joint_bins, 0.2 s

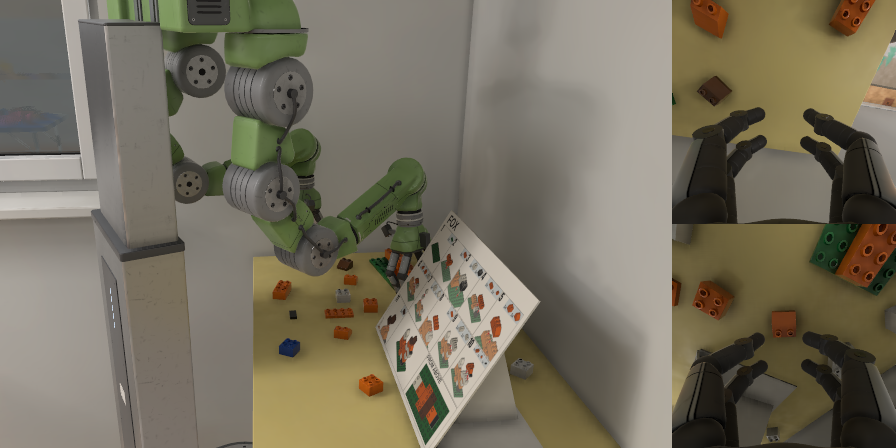R joints -14 -8 33 87 113 146 123, 456 -138 52, 3 -13 -99, 99 16 1, 41, tips 19 -29 146, 18 29 146, -18 29 147, -18 -28 147. L joints -1 -54 75 84 49 -134 36, 342 193 74, -1 0 -100, -97 25 1, 42, tips 19 29 147, 18 -29 147, -18 -29 147, -18 28 146. Torso joints 687. Base. Camera -354 -1172 654, 48 82 -33, 87 -50 1

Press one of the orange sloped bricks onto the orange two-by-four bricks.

128 128 127 128 129 127 129 84 128 128 128 128 128 128 128 128 128 128 128 128 128 128 128 128 128 128 128 84 128 128 128 128 128 128 128 128 128 128 128 128 128 128 128 128
